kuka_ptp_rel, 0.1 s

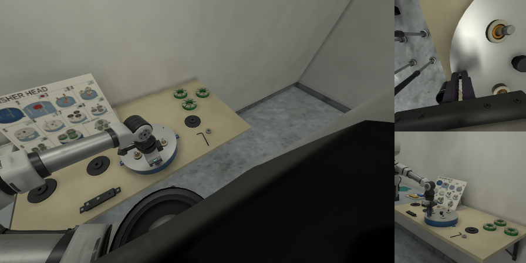R joints -71 109 97 142 84 71 -163, 540 4 73, 0 0 -100, 100 6 0, 8. Torso joints 619. Base. Camera 236 -35 603, 54 -29 -79, -47 -88 0

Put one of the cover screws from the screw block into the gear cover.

GRIP(0.0)
